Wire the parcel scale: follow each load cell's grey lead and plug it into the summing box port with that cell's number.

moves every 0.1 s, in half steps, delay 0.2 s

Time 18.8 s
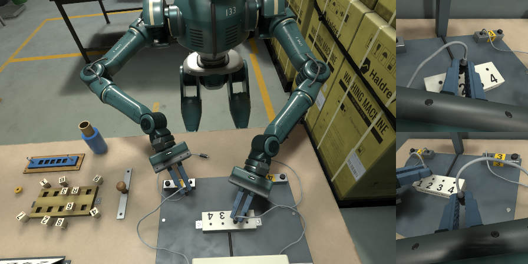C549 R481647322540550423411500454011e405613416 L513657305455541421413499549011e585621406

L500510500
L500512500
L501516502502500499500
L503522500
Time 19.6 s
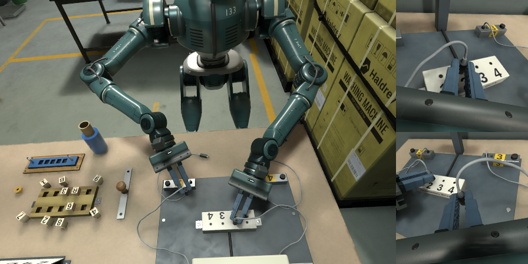C549 R481646322540550423411500454011e405613416 L513661306455540420413500549011e584624407

L504536502507498496500
hold
hold
L504540502
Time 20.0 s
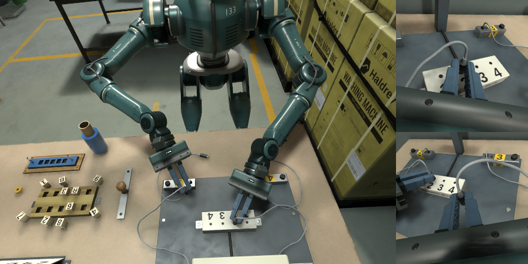C549 R481646322540550423411500454011e405613416 L513661306455540420413501550011e584624407

L504542502
L504532502
L503518500506498498500
L501506502504500499500e502492496
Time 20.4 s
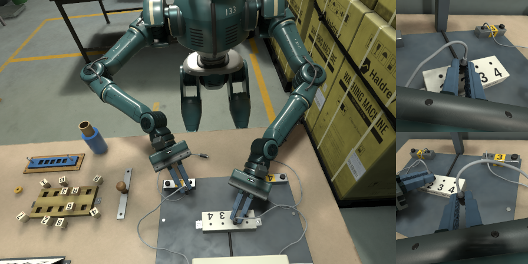C549 R481646322540550423411500454011e405613416 L513661306455540420413500549011e584624407

L500498500503500500500e503484495
L500494500
hold
hold
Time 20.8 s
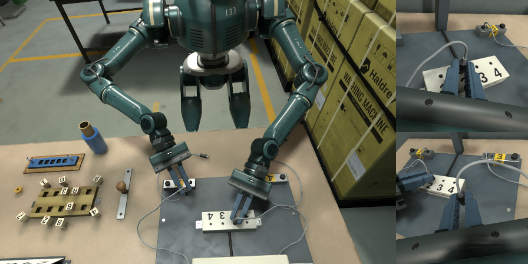C549 R481647322540551423411500454011e405614416 L513661305455541421413500549011e585623406

hold
L501506502
L501516502500500500500
L501520502
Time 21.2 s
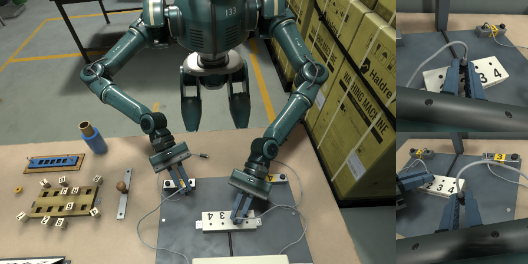C549 R481647322540550423411500454011e405613416 L513660305455541421413500549011e585623406

hold
L501514502
L501508502504500499510
L500506500502500499507
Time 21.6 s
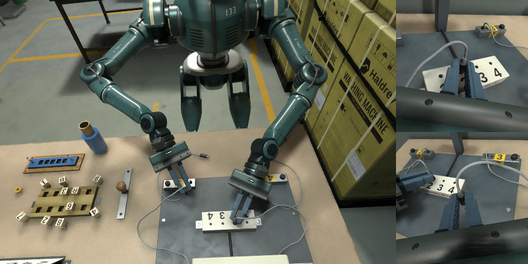C549 R481647322540550423411500454011e405613416 L513661306455540420413500549011e585624407

hold
hold
L503500503
L511492517503500500500
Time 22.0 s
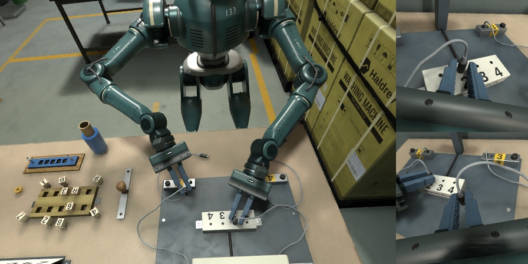C549 R481647322540550423411500454011e405613416 L513661306455540420413500549018e585624407

L520484530503498500500
L521482535513492503500
L521488535522486505500
L521488535528484506500
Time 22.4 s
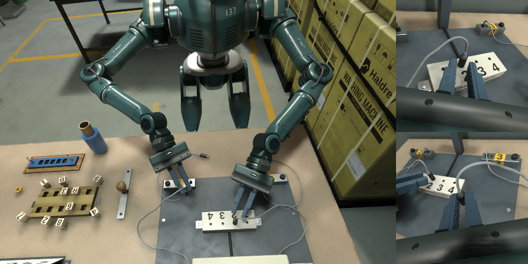C549 R481647322540550423411500454011e405613416 L517659311457544421412497547018e592623409

R504500499 L522486536532482507500
R526498500 L522484536532480507500
R547496500 L522486536532480507509e518472500
R562502501500502500500 L524486535532482507500
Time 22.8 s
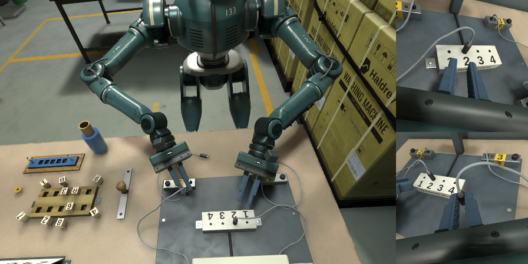C549 R483647322540550423411500454011e406614415 L522655319465559427406483531018e597619410

R565510501 L522486536532482507500
R558516502e542514479 L522486536532480507500
R550518501e536510484 L522484536531480506500
R540518501 L523484538531482506500
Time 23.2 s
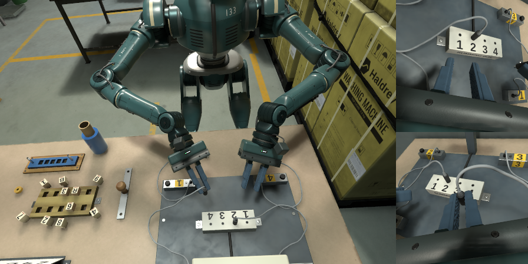C549 R497648322539551423411500455011e415617410 L527652327471573438405472511027e600614410

R531518500 L523482538532482507500
R523514499 L520482538532480507500
R514510501 L520482538532480507500
R506504501 L522482536530480509500
